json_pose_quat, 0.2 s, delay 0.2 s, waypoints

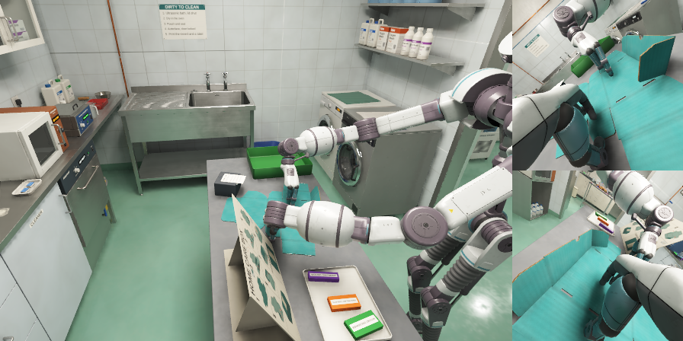R 752 -112 22, 1 0 -100, -7 100 0, 59, tips 19 4 153, 20 113 154, 9 54 91. L 838 112 7, 12 -12 -98, -11 98 -14, 24, tips 23 -26 137, 25 -87 138, 8 -54 88. Base. Camera 824 1061 843, 7 -87 -50, -100 -9 1
{"right": {"position": [0.752, -0.112, 0.022], "rotation": [0.004, -0.035, 0.999, -0.001], "gripper": 0.059, "thumb": [0.019, 0.004, 0.153], "index": [0.020, 0.113, 0.154], "middle": [0.009, 0.054, 0.091]}, "left": {"position": [0.838, 0.112, 0.007], "rotation": [0.057, -0.061, 0.994, -0.066], "gripper": 0.024, "thumb": [0.023, -0.026, 0.137], "index": [0.025, -0.087, 0.138], "middle": [0.008, -0.054, 0.088]}, "base": [0.000, 0.000, 0.000]}

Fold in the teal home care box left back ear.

{"right": {"position": [0.750, -0.115, 0.001], "rotation": [-0.002, -0.035, 0.999, 0.001], "gripper": 0.057, "thumb": [0.021, 0.005, 0.154], "index": [0.021, 0.110, 0.154]}, "left": {"position": [0.839, 0.104, 0.002], "rotation": [0.055, -0.061, 0.994, -0.068], "gripper": 0.033, "thumb": [0.024, -0.021, 0.137], "index": [0.024, -0.095, 0.138], "middle": [0.008, -0.054, 0.093]}, "base": [0.001, 0.000, 0.000]}
